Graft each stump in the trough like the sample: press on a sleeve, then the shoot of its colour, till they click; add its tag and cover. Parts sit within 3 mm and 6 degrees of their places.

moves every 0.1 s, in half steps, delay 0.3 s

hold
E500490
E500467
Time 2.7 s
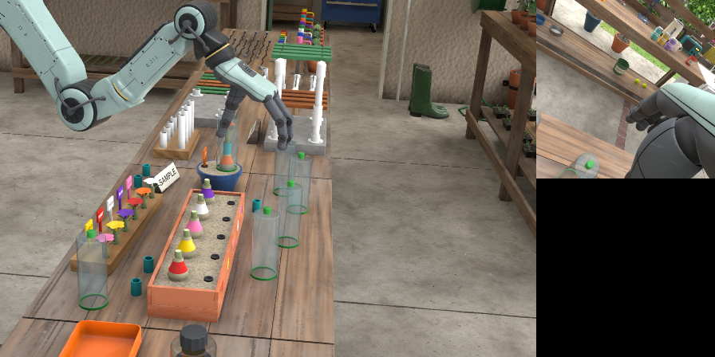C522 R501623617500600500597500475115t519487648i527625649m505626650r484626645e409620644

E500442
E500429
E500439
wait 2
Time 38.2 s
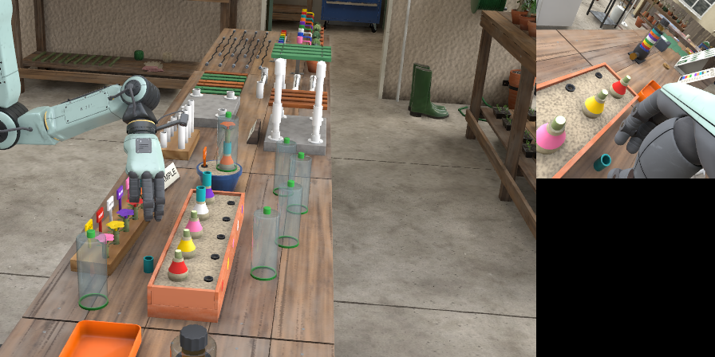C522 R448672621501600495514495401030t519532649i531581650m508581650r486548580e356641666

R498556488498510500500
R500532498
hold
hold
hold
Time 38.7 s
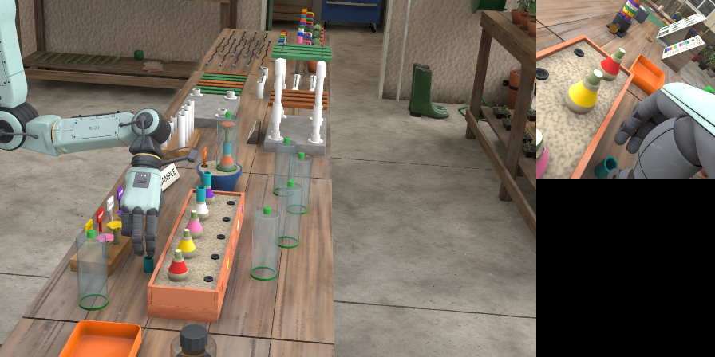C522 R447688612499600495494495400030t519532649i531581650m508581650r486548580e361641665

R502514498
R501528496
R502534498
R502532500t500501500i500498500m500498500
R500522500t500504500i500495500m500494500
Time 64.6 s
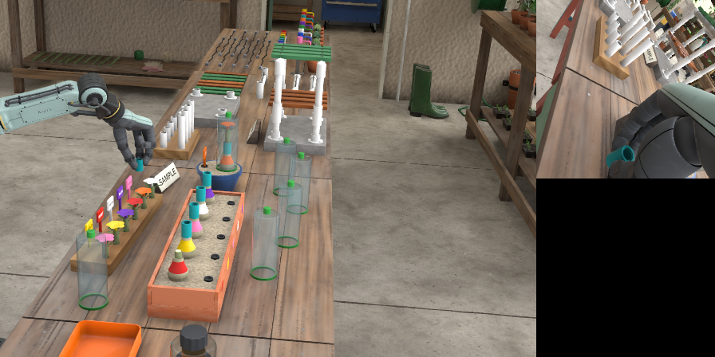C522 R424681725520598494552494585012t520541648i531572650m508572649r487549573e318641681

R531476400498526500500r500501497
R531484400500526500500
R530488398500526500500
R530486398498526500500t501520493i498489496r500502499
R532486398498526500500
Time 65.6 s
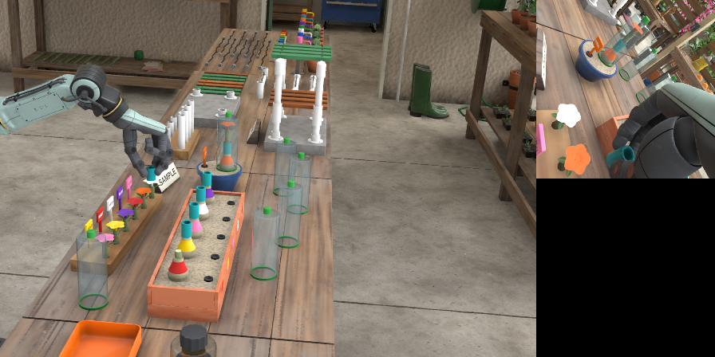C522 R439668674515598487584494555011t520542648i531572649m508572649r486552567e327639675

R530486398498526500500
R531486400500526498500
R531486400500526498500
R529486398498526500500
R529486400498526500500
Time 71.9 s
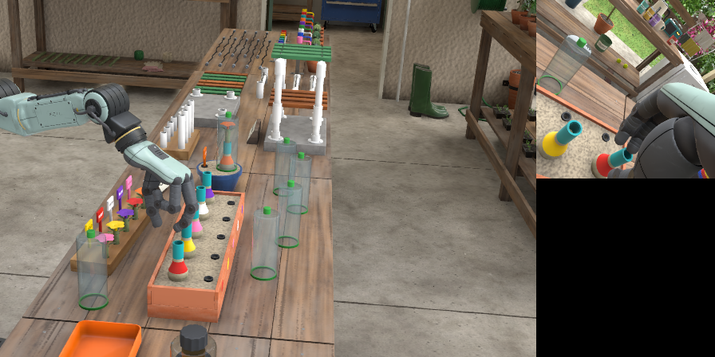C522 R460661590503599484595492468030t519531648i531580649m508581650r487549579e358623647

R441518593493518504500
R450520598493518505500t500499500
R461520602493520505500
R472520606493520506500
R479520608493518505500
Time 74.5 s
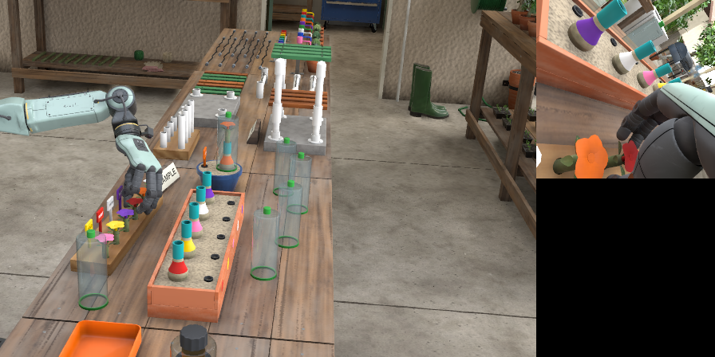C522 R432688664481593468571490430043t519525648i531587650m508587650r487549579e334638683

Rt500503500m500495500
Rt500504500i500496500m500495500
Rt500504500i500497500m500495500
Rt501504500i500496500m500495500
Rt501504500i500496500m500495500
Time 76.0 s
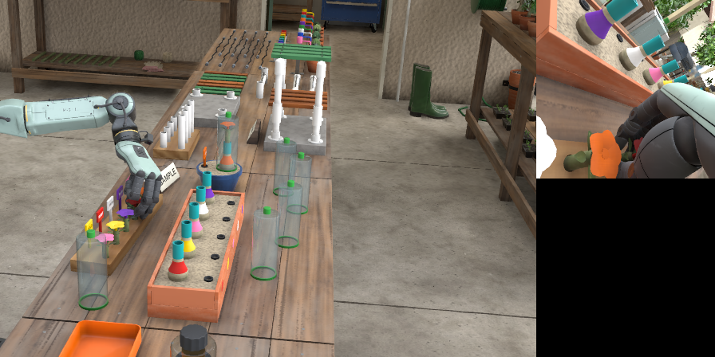C522 R432691664482593468571490431010t519539649i531571650m508566651r487549579e334638683

R502458498t500511497i500497499m499492496r500500497
R502448491r500500497
R513438471r500500497
R522434449r500501497
R531442429r500501497
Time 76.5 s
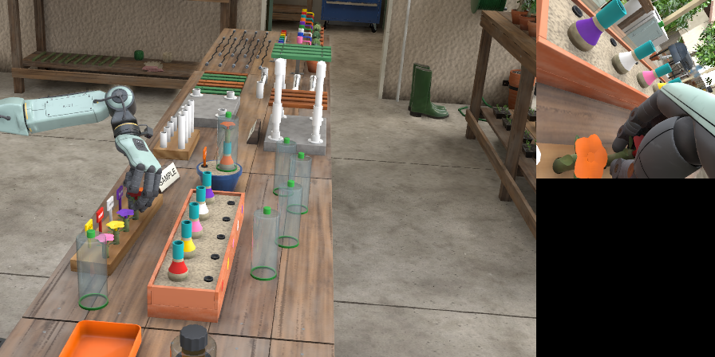C522 R432685664482593468571490431005t521543648i530568649m509565650r487549575e334638683

R534452416500502500500
R539460409500502500500t499509497r500501497
R540468406
R540472404
R540474404498502498500i499497499r500501499
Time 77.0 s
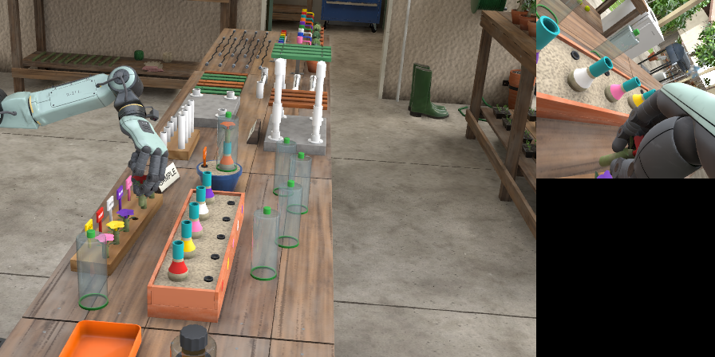C522 R439670648482593469571490430004t521543648i530568649m508565650r487550571e341636680

R538476405
R540476404
R540476406
R540476406500500498500
R540476404500502498500
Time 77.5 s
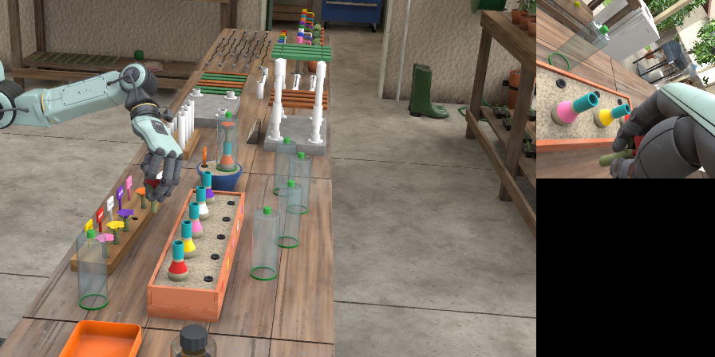C522 R450662622481593469570491429004t521543648i530568649m508565650r486551568e354630671

R540476404
R540480406
R538486413
R528500435t498509497
R517512462500500498500
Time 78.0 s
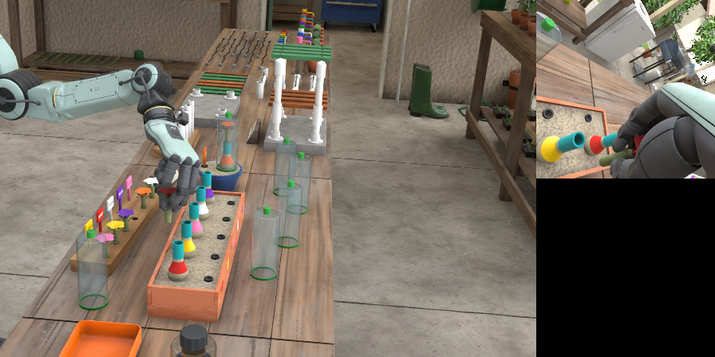C522 R461655595480593469569491428004t521543648i530568649m508565650r486551568e368619658

R507512486
hold
hold
hold
R500512498504500501500
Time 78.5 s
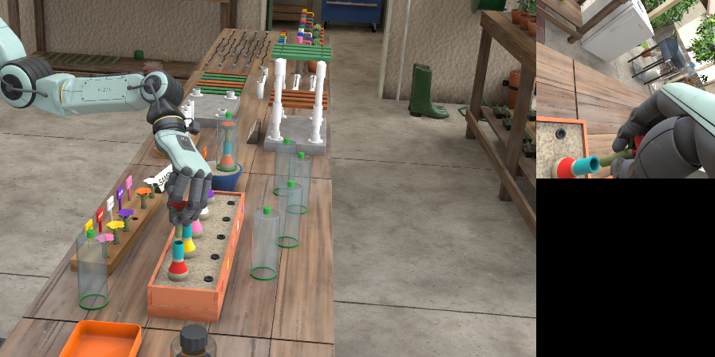C522 R468655580480593469569491428004t520543648i530568649m508565650r486551568e376610650

R500524498508500500500
R500530498
R500530500502500500500
R498520500
R500506500
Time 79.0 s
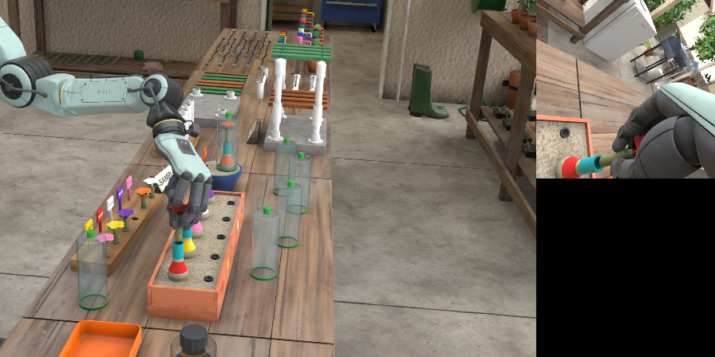C522 R467657580480594471569492428004t520543648i530568649m508565650r486551568e376610649

hold
Rt497509497m500493497
R500500500t498512496i500495498m499491496
R498508502t499521492i499490496m499487494
R498518502t501526489i498488495m498485492
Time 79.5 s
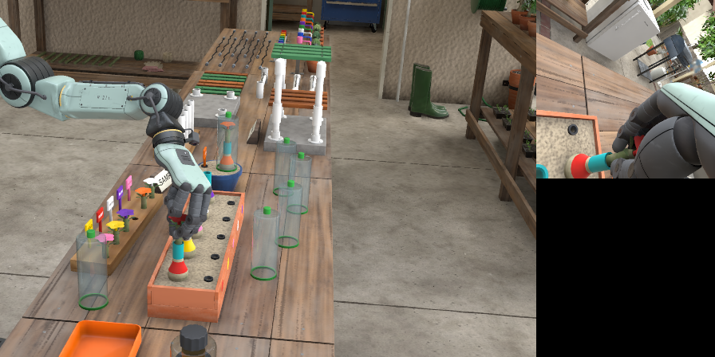C522 R467662580480594473569493428004t520543648i530568649m508565650r486551568e376610649

R498522502t501526489m499485492
R496526501i498490496
R498524500
Rt501524490m498486493
Rt504526490i497491497
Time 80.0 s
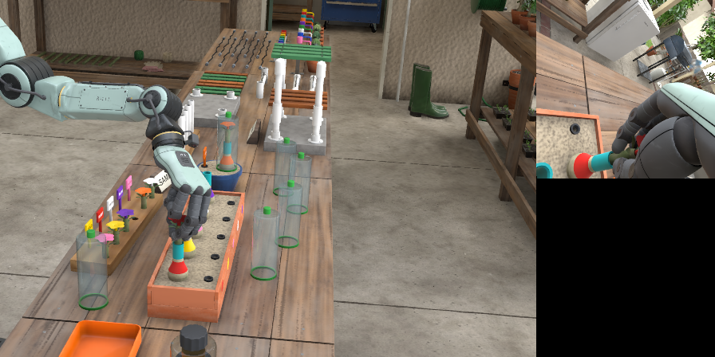C522 R467663580481594472569493428000t518545647i530566648m507564649r486551568e376610649

hold
hold
R502512502
R502502502t502520492i498492497m498489494
R504500501t500507498i499497499m499496498
Rt499500500i500499500m500501500
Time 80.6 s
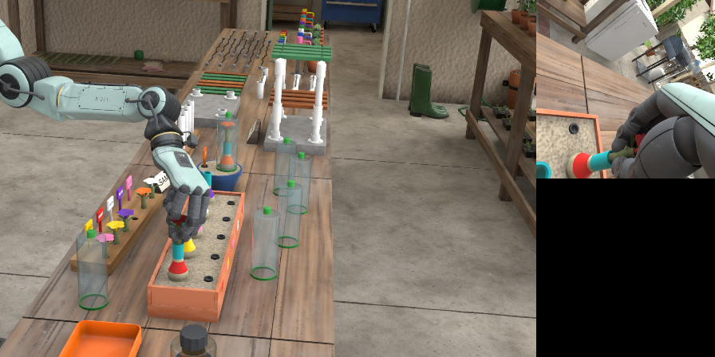C522 R467663580481594472569492428001t520545647i531567648m510564649r486551568e375610649

Rt499500500i500500499
Rt500500499i500501500
Rt500500499m500501499
Rt500498499i500503500m500502499
Rt500494500i500507500m500508499r500499503
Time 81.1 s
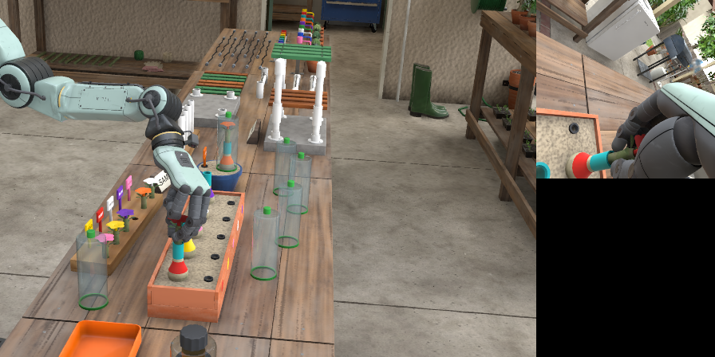C522 R467663580480594473569493428006t519542648i531569649m510566650r486551568e375610649

Rt500492501i500508501m500512500r500498507
Rt500495501i500505501m499512500r500497508
R500500502t500499501m499504501r500499507
R512498510i500499501m499499501r500500505
R525496522i500499500r500500503
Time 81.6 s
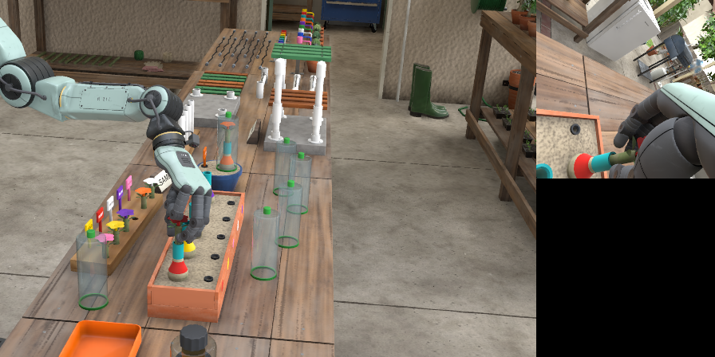C522 R468663580480594473569493428022t519535648i531577649m510576649r487549573e376610649

R533488530
R533482532
R522470526i500501500
R506466521
R493472534500502500500
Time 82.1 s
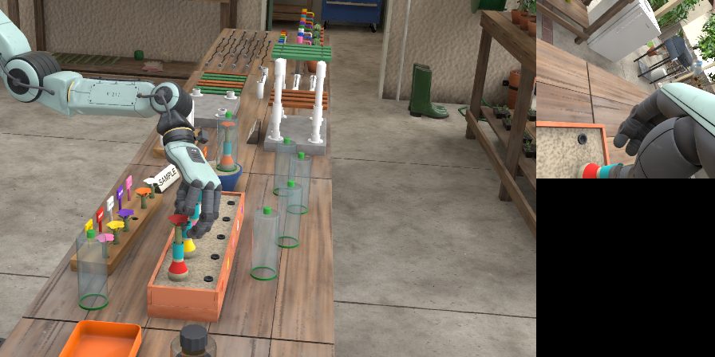C522 R473661585480594473569493428022t519535648i531576650m509577650r487548579e379607650

R478486555
R469506578498502500500
R463520591498504500500t500498500i500502500m500502499
R460526596t500494500i500506500m500505499
R458526596498504502500t500491500i500509500m500509500
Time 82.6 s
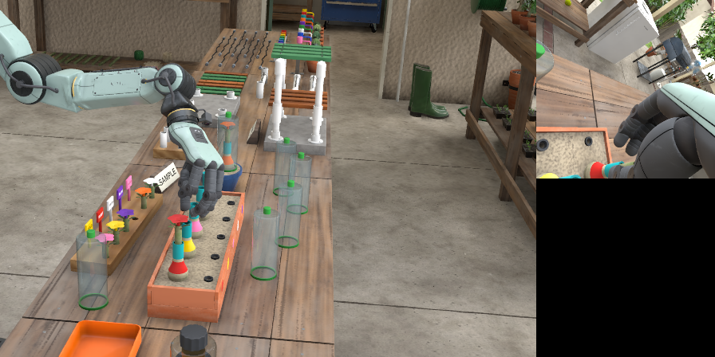C522 R472655596481594472568493427022t519535648i531577650m509577650r487548579e378610655

R453528591498504502500t500490500i500509500m500509500
R444528585498504502500
R432528577
R424526570498504502500
R419526565
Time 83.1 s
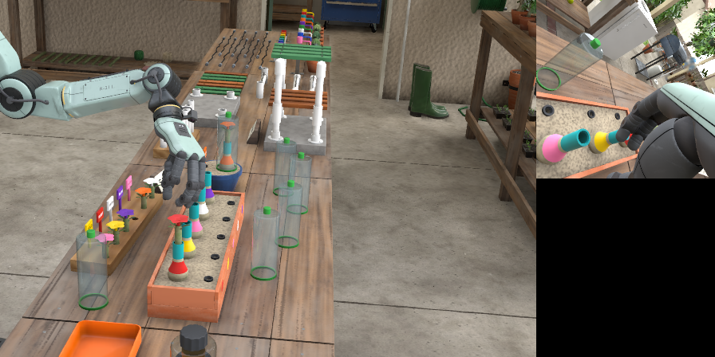C522 R460662622480594471566491425042t519525648i531587650m509587650r487548579e366623669

R419528563500504502500
R422534559500504502500
R431538553498504502500
R452542536
R475542519
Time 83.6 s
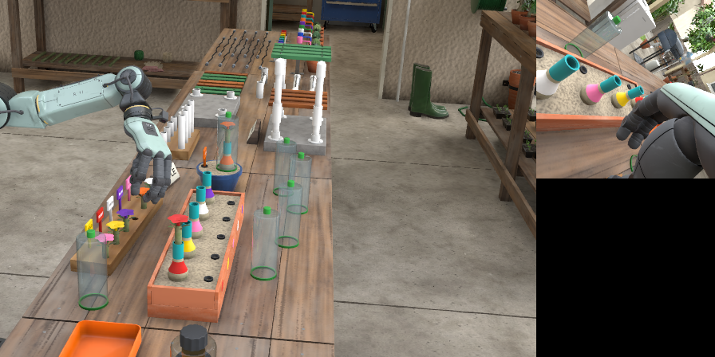C522 R439669640479593471564490423046t519523648i531588650m509588649r487548579e346634677

R491526506
R498510500
hold
hold
R500524500
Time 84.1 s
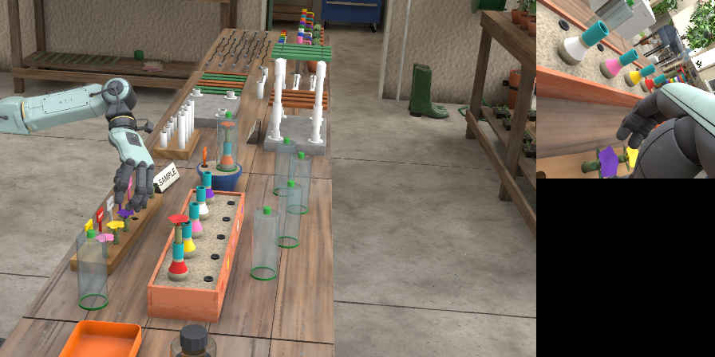C522 R430678647478593470563490423046t519523648i531588650m509588649r487548579e335638680

R500548500t500502500i500499500m500499500
R500558500500500498500t500505500i500496500m500496500
R500554500
R498534500t500504500i500496500m500496500
R498514500t500503500i500496500m500496500
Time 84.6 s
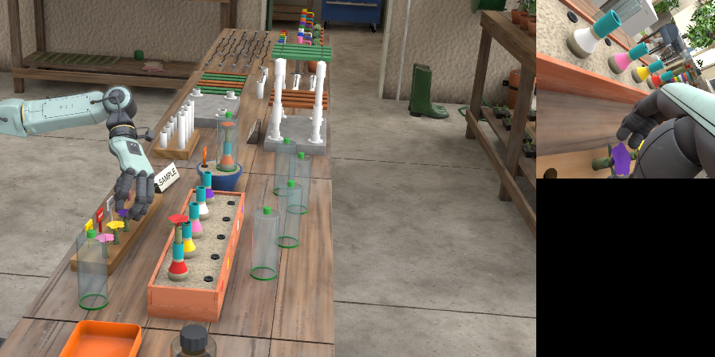C522 R430684647477593470563491423044t519524648i531588650m509588649r487548579e335638680

Rt500503500i500496500m500496500
Rt500503500i500496500m500496500
Rt500503500i500496500m500496500
Rt500504500i500496500m500496500
Rt500504500i500496500m500496500
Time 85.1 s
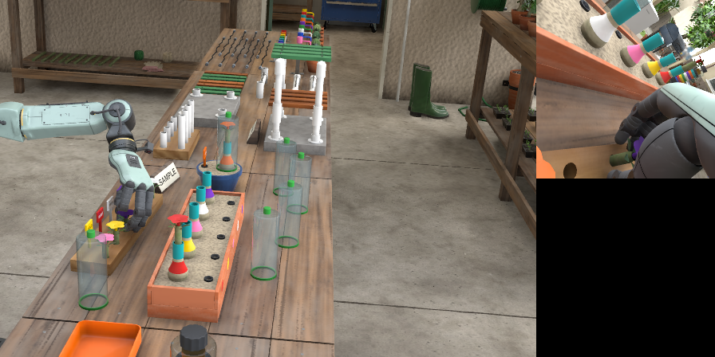C522 R430691647478593470563490423031t519530648i531581650m509581649r487548579e334638680

Rt500504500i500496500m500496500
Rt500504500i500496500m500496500
Rt500504500i500496500m500496500
Rt500504500i500496500m500496500
Rt500504500i500495500m500496500
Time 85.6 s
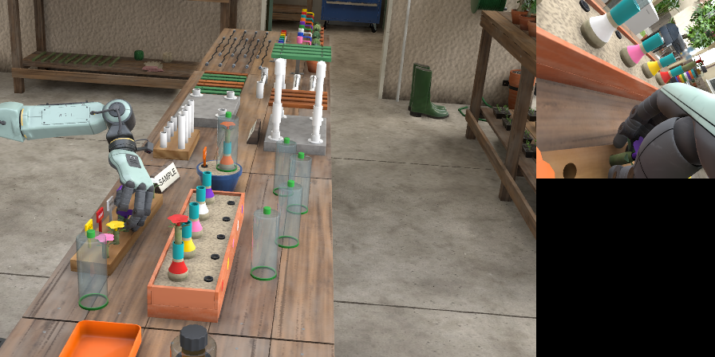C522 R430691647478593470563490423019t520536648i531574650m509575649r487548579e334638680

Rt500504500i500495500m500496500
Rt500504500i500495500m500496500
Rt500499500i500495500m499500500
Ri500495500
R500498500t500506499i499499499m500497499
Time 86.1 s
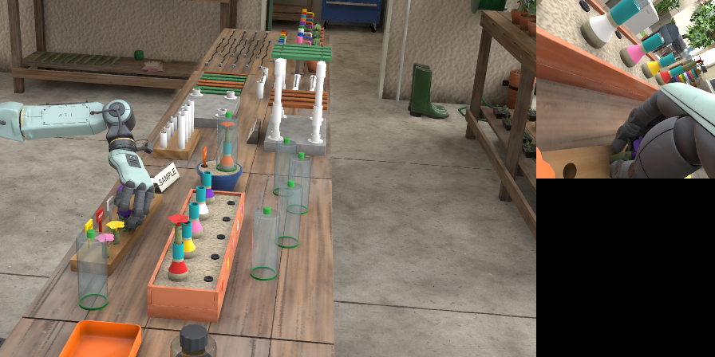C522 R430691647478593470563490423008t520541649i531567650m509569650r487548579e334638680

R500486500t501512497i499498498m500494498r500500497
R500470500t501513497r500500496
R502460502i499497499
R507452505500498500500i499496499m500493497r500500497
R526444517500490500500t500510497r500500497
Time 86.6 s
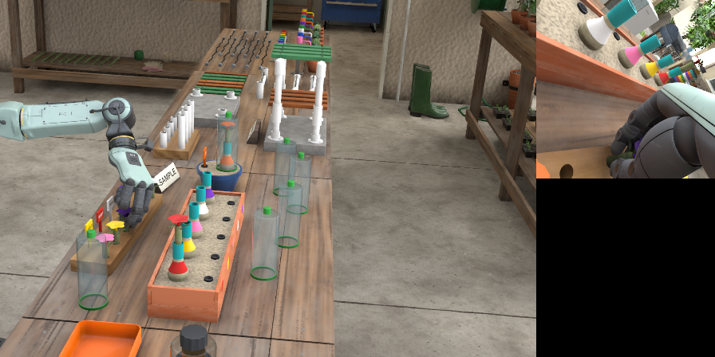C522 R430690647478593470563490423005t520542649i531565650m508569650r487548579e334638680

R547440531500484502500m499492497r500500497
R566444542500480502500t501512496m499492496r500501497
R575452550500476500500r500501497
R578456552500476500500r500501497
R578454552502476500500t500511496r500501497
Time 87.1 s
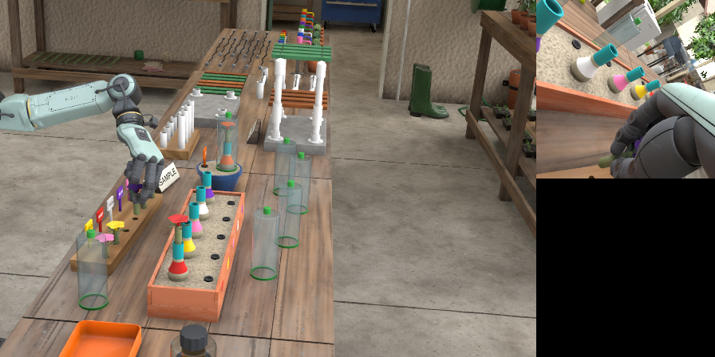C522 R437674652481593469569490428003t520544649i530564649m508569650r487549572e338637681

R578454552502474500500
R578454552500474498500
R576456552500474498500r500502499
R571460547502476500500
R554476536502482500500
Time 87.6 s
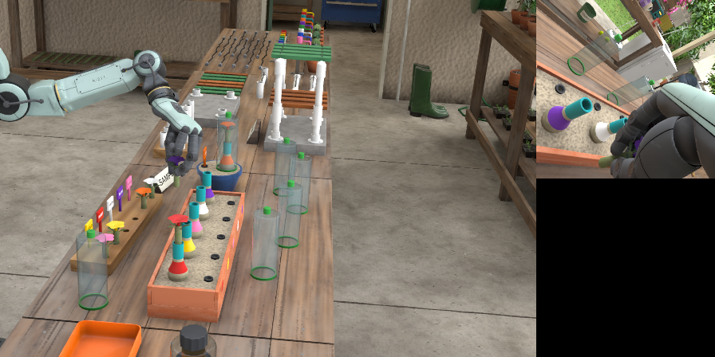C522 R459661666488593465584491447003t520544648i530564649m508569650r487550568e354630685

R535492523502488498500
R516500509
hold
hold
R498500500
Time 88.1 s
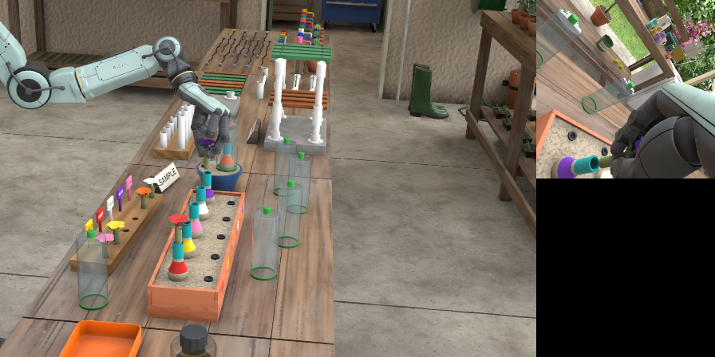C522 R474655676494593464592491462003t520544648i530564649m508569650r487552567e366623689

hold
R500506502
R498518502498500500500
R498528502496500503500
R498530500
R500522500
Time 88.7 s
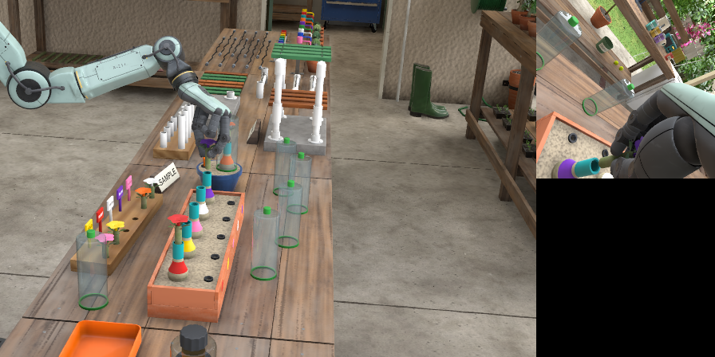C522 R474655676495593464592490462003t520544648i530564649m508569650r487552567e365623689

R500512500
hold
hold
hold
R498508498t501519493i499494497m499488494r500499501
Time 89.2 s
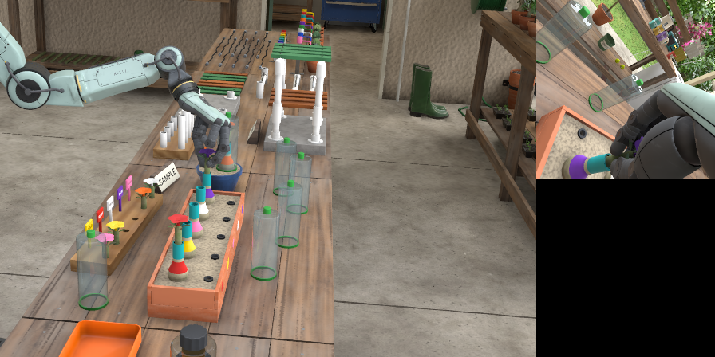C522 R474661677494592462592491462003t520544648i530564649m508569650r487552567e365623689

R498516498t502529488i498490495m499483491
R496522501
R496526499i498492497m499483491
R496528499m498482491r500500499
Rt504528488i497490496m498484493
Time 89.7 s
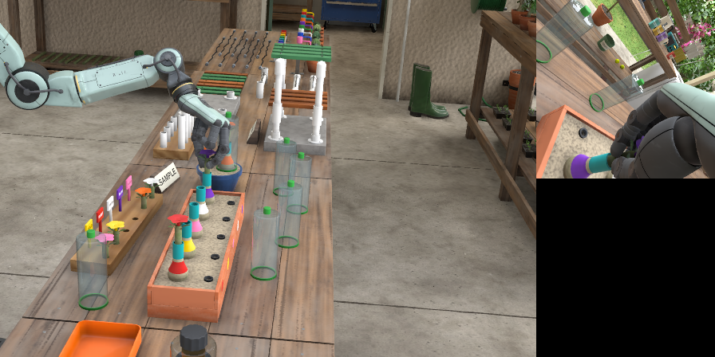C522 R474662677494592462592490462000t520545648i531561648m508569649r487551568e365624689

hold
hold
R500510498
R502500502t504520493i498493497m501487494
R502500502t501506498i499497499m501495498
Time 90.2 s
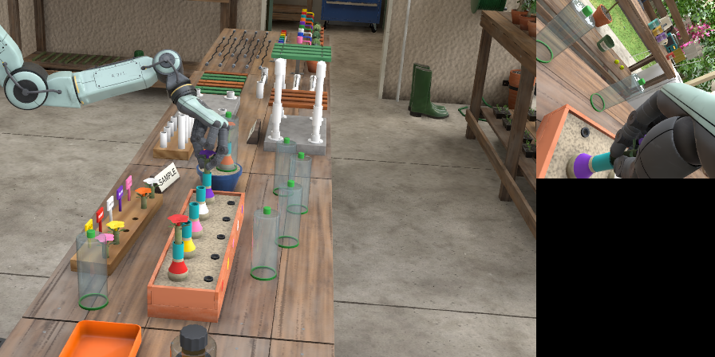C522 R474663677495592462592489462000t518547647i530561648m506570650r487551567e364624689

Rt500499500i500500499m499500500
Ri500501500m499500500
Rt500499500i500501500m500500499
Ri500502500m500500499
Rt500498499i500504500m500502499
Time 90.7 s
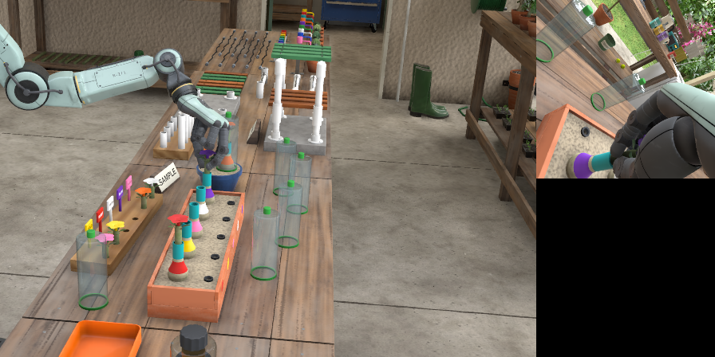C522 R474663677494593463592491462001t518546647i530561648m506571651r487551567e364624689

Rt501492500i501512501m500506499r500499504
R500498500t501490501i500514502m501507499r500497507
Rt501493502i500510502m502504500r500497508
R500500502t501498501i500504501m502500500r500499507
R507500515m501498500r500500505
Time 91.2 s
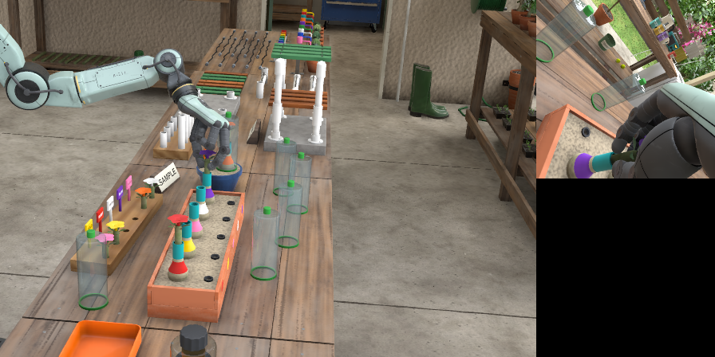C522 R474663677494593463592491462014t518540647i531570649m506576650r487550570e364624690

R515496532
R520486541r500500502
R518480541
R507480533
R491482528500498500500
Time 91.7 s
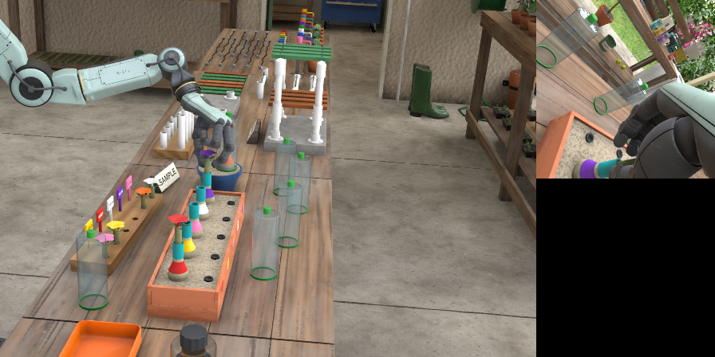C522 R476662682494592462592491462021t519536648i531577650m508577650r487548579e366622691

R466498533502496500500
R442514546502494500500
R423526552500494500500
R414532550500492500500t500497500i500502500m500502500
R406534529500492500500t500494500i500506500m500506500
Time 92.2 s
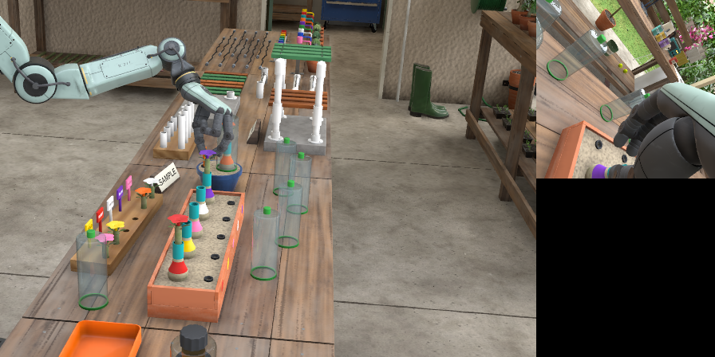C522 R473659692495593463593491464021t519536648i531577650m508577650r487548580e366621695

R403536505500494500500t500491500i500509500m500509500
R404540489500494502500t500490500i500510500m500509500
R413544485502494502500i500506500
R443546489
R470542494500498502500
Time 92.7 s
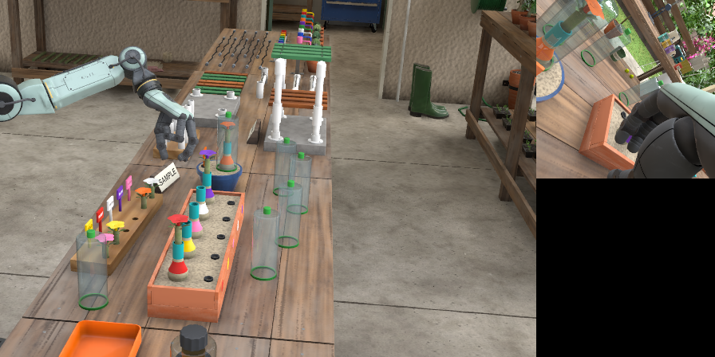C522 R451667700498593463595489470033t519530648i531582650m508583650r487548580e344633694

R489526498
hold
hold
R500500500
R500502500
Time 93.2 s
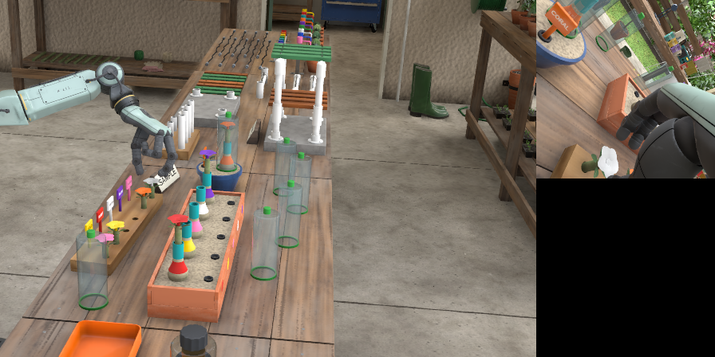C522 R437677698499593463596490473045t519524648i531588650m508588650r487548580e330639688

R502514500
R502530498
R500540498
R498544500t500502500i500498500m500499500
R498542500t500505500i500495500m500495500
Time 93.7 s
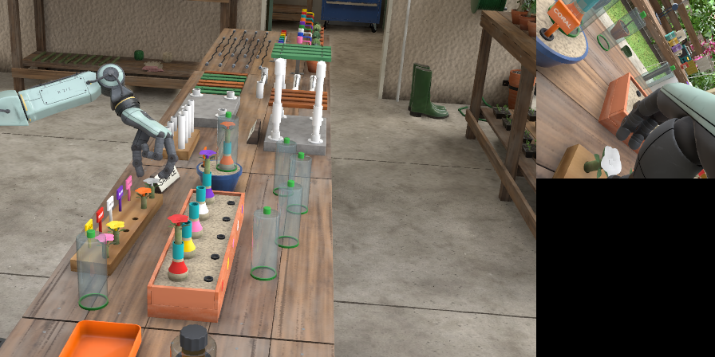C522 R437680698499593463596491473045t519524648i531588650m508588650r487548580e330639688

R500536500i500495500
R500522500t500504500i500494500m500495500
R500510500t500503500i500494500m500495500
Rt500503500i500494500m500495500
Rt500503500i500494500m500495500
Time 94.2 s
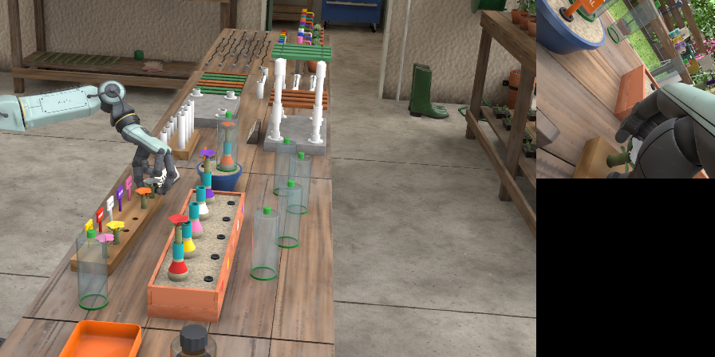C522 R437690698499593463596491473036t519528648i531583650m508584650r487548580e329639688

Rt500503500i500494500m500495500
Rt500503500i500494500m500495500
Rt500504500i500494500m500495500
Rt500504500i500494500m500495500
Rt500504500i500494500m500495500
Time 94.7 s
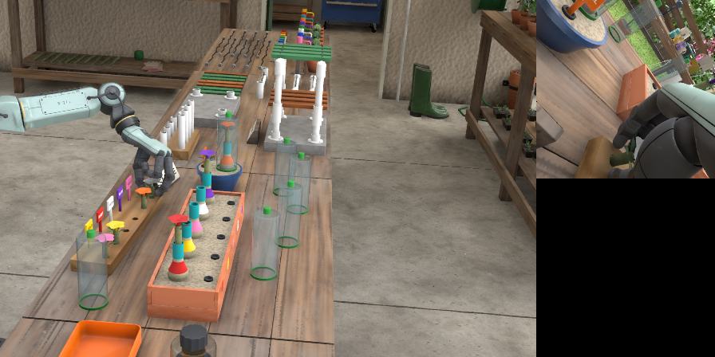C522 R437691698499593463596491473023t519532648i531574650m508576650r487548580e329639688

Rt500504500i500494499m500495500
Rt500504500i500494499m500495500
Rt500504500m500495500
R500498500t500502500m501500500
R500486500t500504499i499499499m500498498r500500499
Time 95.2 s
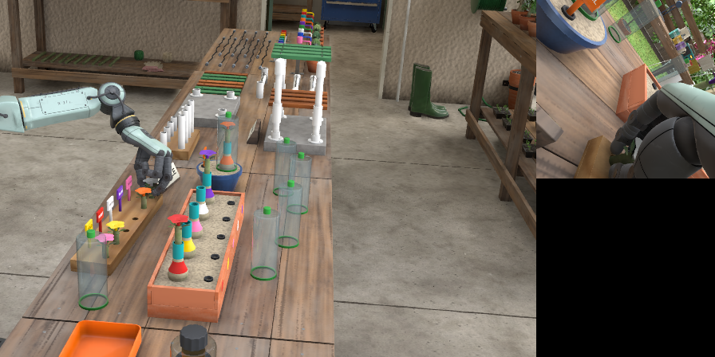C522 R437691698499593463596490473010t520538648i531565650m508569650r487548580e329639688

R500472500t500508498i498497499m500496498r500500496
R500462498m499495498
R501452496t501508498i499496499m500494498r500500496
R507438482r500500497
R513426465498502500500r500500497
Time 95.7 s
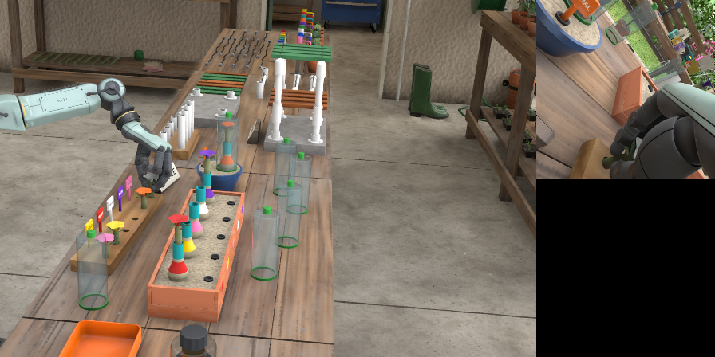C522 R437687698499593463596490473005t520541648i531563650m508567650r487548577e329639688

R519430441r500501497
R525442423500502500500t501509497i499496498r500501497
R532456416t501511497i499495498m499494497r500501497
R540462414t501512496m499493496r500501497
R549464419498502500500
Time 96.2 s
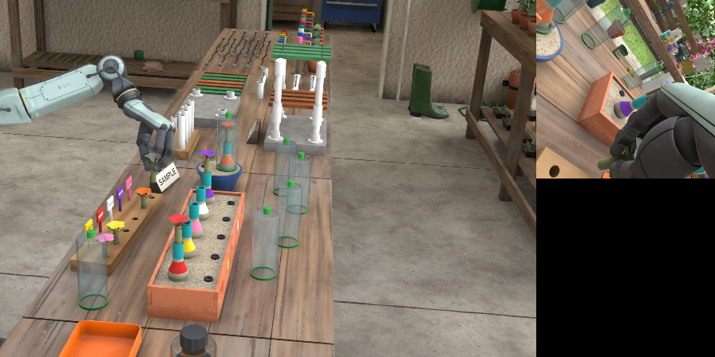C522 R440671690499593463596490472005t520540648i531562650m509566650r487549572e332638687

R556464423m499493497r500501498
R566464432500502498500t501511497r500502499
R574466440500502498500
R577470446
R572478453
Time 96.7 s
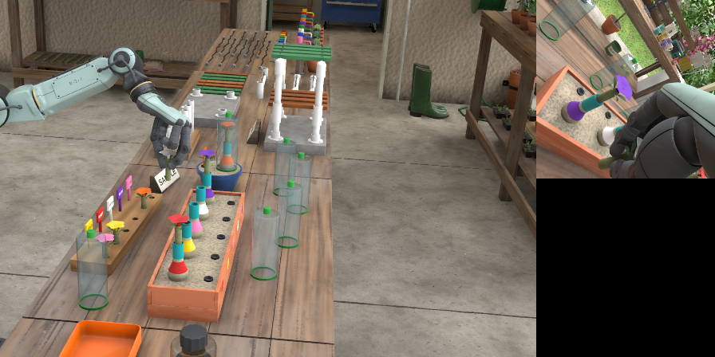C522 R452660667498593463595491471003t520541648i531562649m508566650r487550568e342635683

R554494467500502498500
R531508482
R513508493
Rt500509498i499497499m500494497
Rt500507498i499498499m500495497
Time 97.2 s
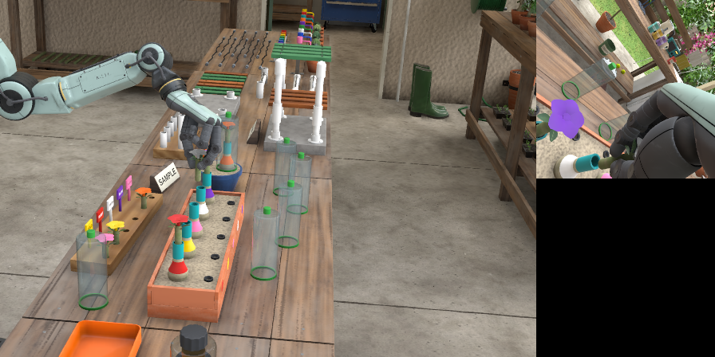C522 R472654653497593464595491469003t520541648i531561649m508566650r487552568e360627679

R500500500
R500502500
R500514502498500500500
R500526502
R500530502498500498500
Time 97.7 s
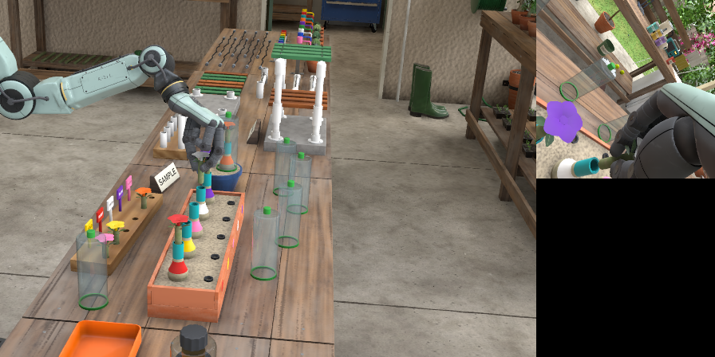C522 R473655652498593463595490469004t520541648i531562649m508566650r487552568e361626678

R500528500
R500518500
hold
hold
hold
